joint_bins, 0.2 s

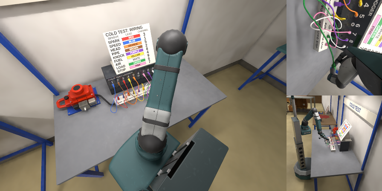R joints 60 36 132 -46 -81, 295 -471 163, -20 -84 -50, 97 -11 -21, 3, tips 19 34 106, 19 58 107, 6 45 63. Torso joints 747. Base. Head -46 54. Camera -9 121 849, 42 -42 -80, -71 -70 0

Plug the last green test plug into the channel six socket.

117 112 128 152 96 0 128 131 126 129 126 127 128 128 128 128 128 128 128 128 128
